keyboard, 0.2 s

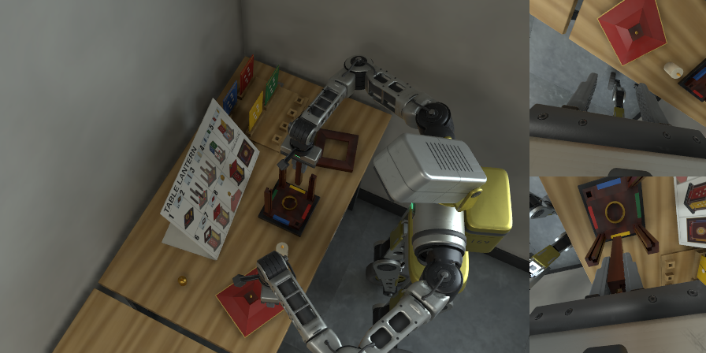R 89 1649 881, 0 100 0, -89 0 46, 18. L 2 1618 481, 0 100 0, 10 0 100, 60. Base. Camera 1856, -1 89 46, 100 1 0

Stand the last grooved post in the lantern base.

R> a2 s47 x17
